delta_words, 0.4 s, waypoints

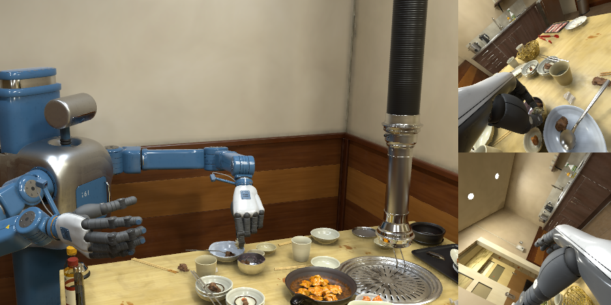R -232 449 1165, 95 -18 25, 26 1 -97, 136, tips 21 -16 175, 30 148 177, 6 149 178, -18 150 173, -40 147 146. L 46 755 1692, -1 100 -4, -11 4 99, 0, tips 21 -57 177, 22 -96 178, 9 -62 99, -14 -58 88, -30 -56 79. Camera 1568, 0 25 97, 100 -1 0

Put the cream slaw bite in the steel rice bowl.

R right 0t500500500 L right 42 down 3 near 33 tipnear 1 cw 1 tipright 1 close 1t500499500i500502500m500500500r500500500l501500500
